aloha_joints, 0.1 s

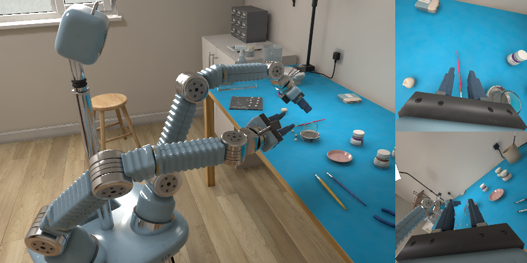R joints -40 52 27 65 67 22 119, 405 435 176, 0 100 0, 80 0 -60, 34. L joints 77 -1 8 76 4 44 165, 254 782 77, 34 58 -73, 86 -51 0, 32. Torso joints 237. Camera 961 -365 634, -69 57 -45, 65 76 -3
[1.346, -0.015, 0.132, 1.325, 0.063, 0.770, 2.875, 0.35, -0.705, 0.902, 0.475, 1.126, 1.169, 0.384, 2.078, 0.36, 0.237]

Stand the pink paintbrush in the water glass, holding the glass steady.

[1.346, -0.014, 0.132, 1.324, 0.064, 0.771, 2.874, 0.35, -0.711, 0.910, 0.474, 1.113, 1.172, 0.376, 2.084, 0.36, 0.237]
